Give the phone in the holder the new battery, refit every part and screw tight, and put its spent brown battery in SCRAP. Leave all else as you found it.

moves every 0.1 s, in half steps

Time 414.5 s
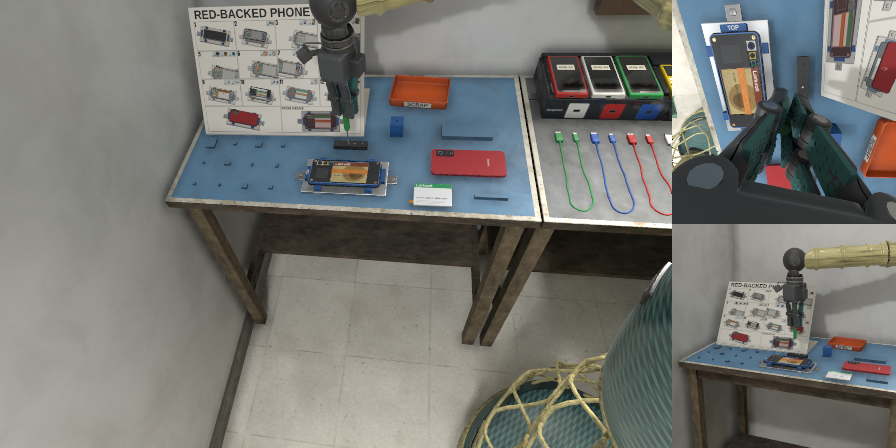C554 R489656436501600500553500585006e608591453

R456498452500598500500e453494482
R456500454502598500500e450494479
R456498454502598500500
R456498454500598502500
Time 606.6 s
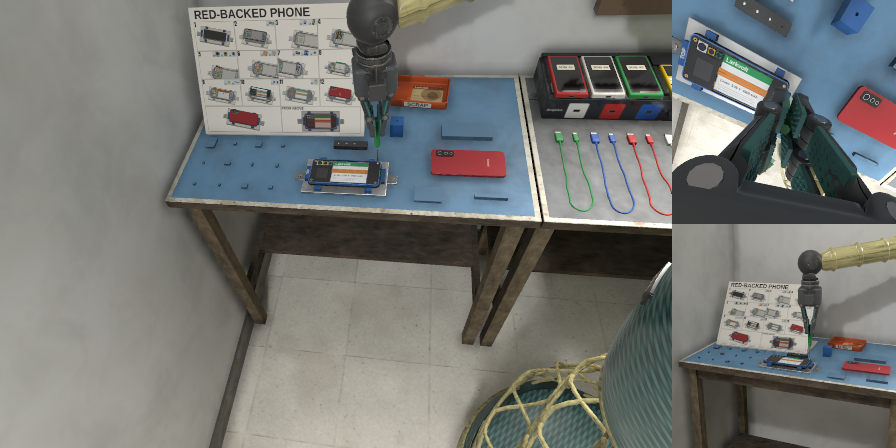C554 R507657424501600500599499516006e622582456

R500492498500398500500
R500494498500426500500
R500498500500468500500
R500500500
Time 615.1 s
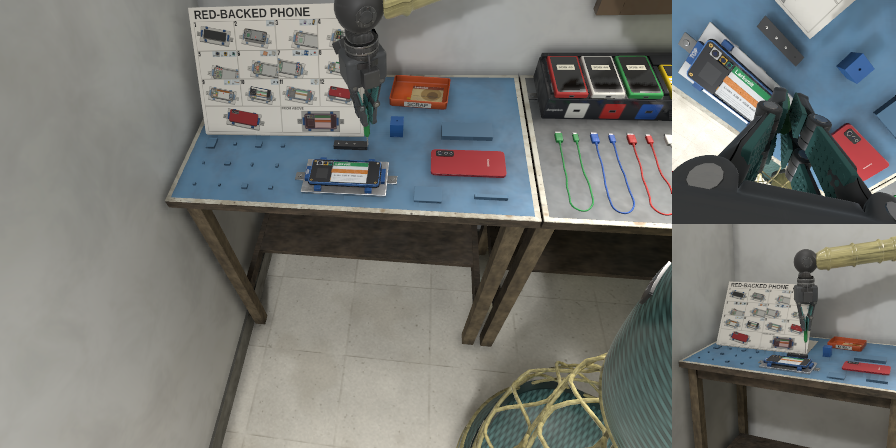C554 R501657433501600500591499542006e618584456

R481502528500406500500e488516499
R481504528500406500500e490516499
R481504528500406500500
R481504528500406500500
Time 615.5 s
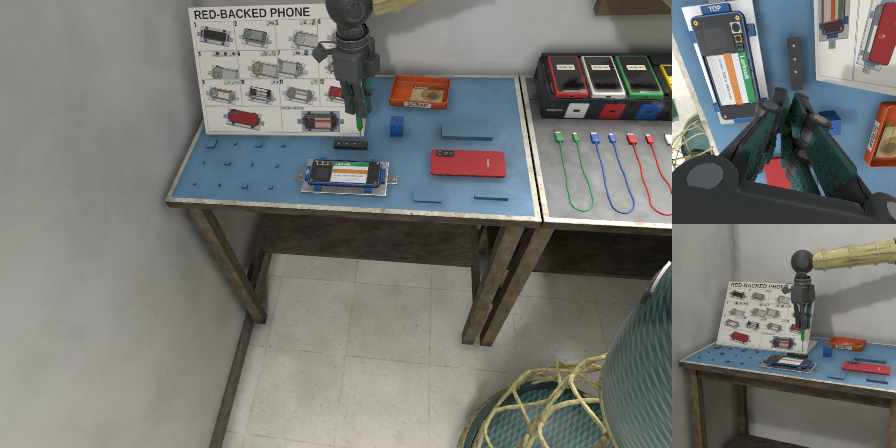C554 R498658439501600500550500586006e616587455

R481502528500406500500
R486506523500424502500
R491512515500450502500
R495510506500476500500
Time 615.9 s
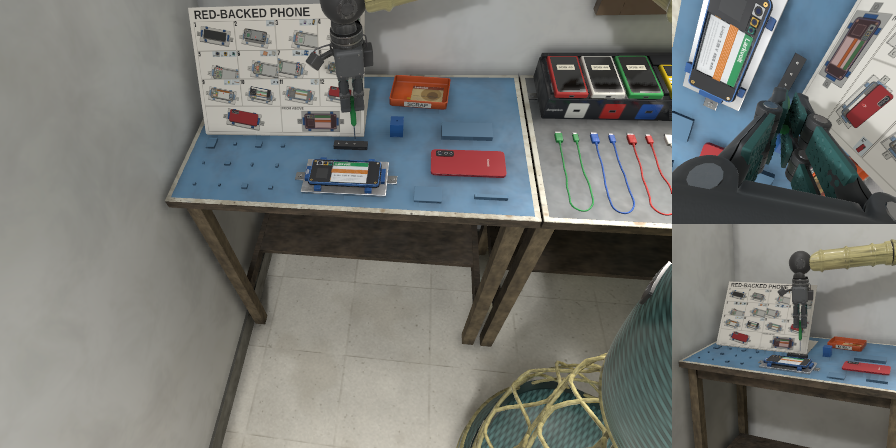C554 R494659445500600500490500599006e614589455

hold
hold
R500498498500500500500
hold
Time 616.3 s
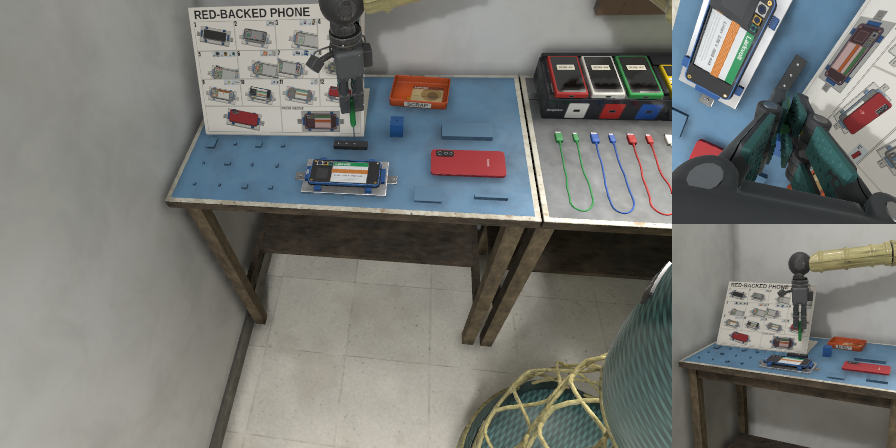C554 R494660445501600500486500599006e613589455

R498506500
R498514498e496512500
R498518498e498514500
R500514500e502514502
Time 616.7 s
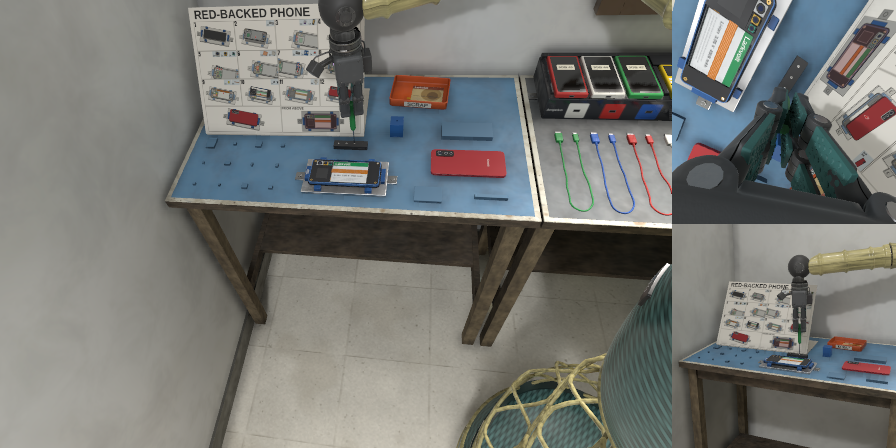C554 R494663445501600500486501599006e613591455

R500504500e502506502
R500502498
R500494498
R500486498500498500500
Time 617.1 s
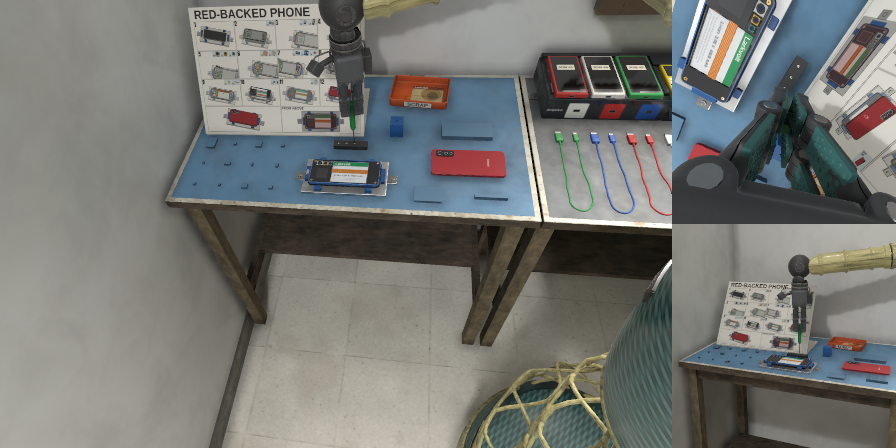C554 R494662445501600500486500599006e613591455

R500478500500484500500
R500476498500464500500
R501474494500436500500
R503470488500412500500
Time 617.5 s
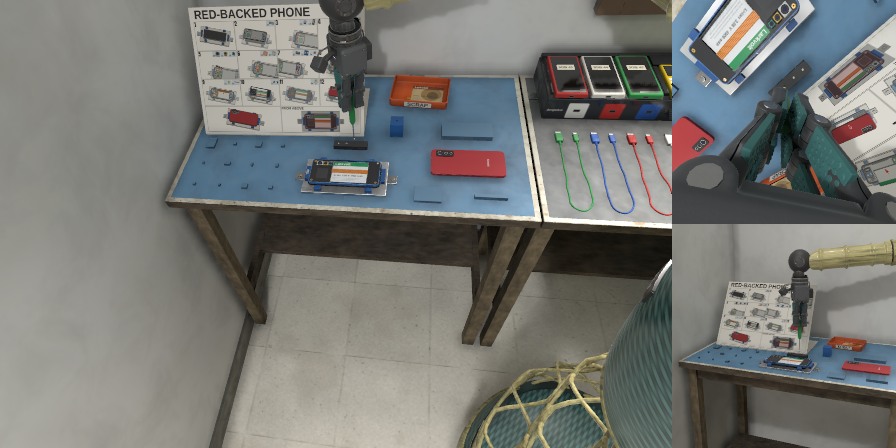C554 R494657444500600500452500588006e613589455

R508476475500398500500e504496500
R514488459498392500500e510508503
R517500449498388498500e508510503
R517500449500386498500e508506503
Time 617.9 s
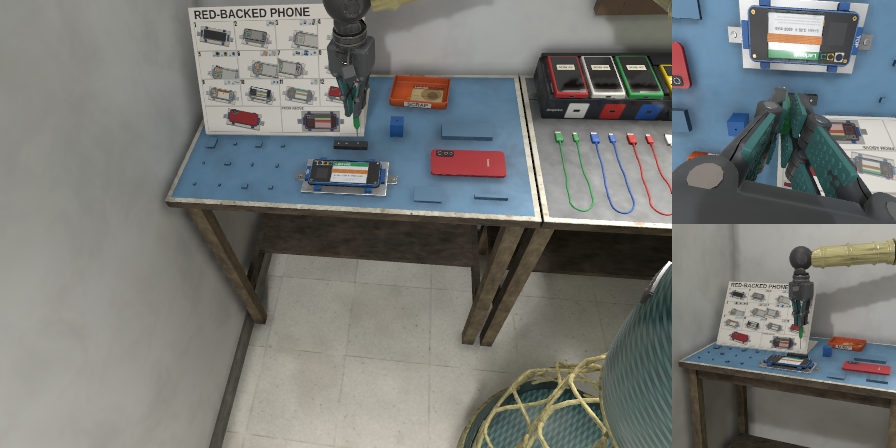C554 R497655435501600500403501526006e615589455

R517502449500388500500
R517500449498388500500
R517500449498388498500
R517500449498386498500e500506500
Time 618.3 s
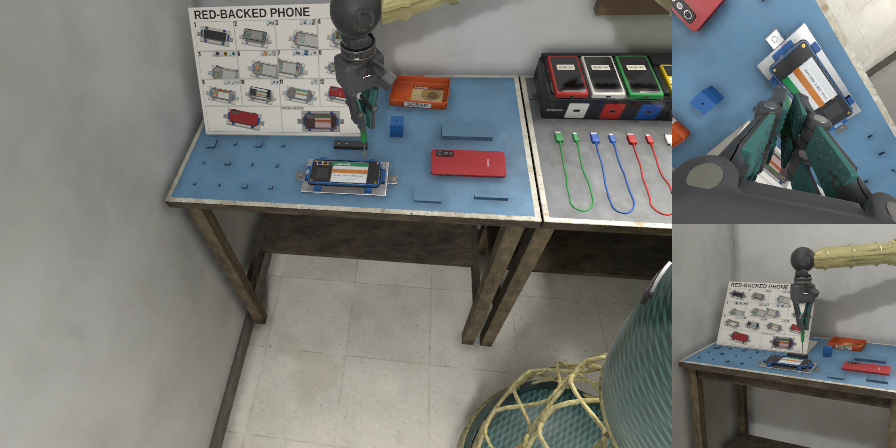C554 R500655424501600500416501446006e616590456

R515500449498388500500e504512502
R517500449498388500500e504512502
R517500451500390500500
R514504453500396500500
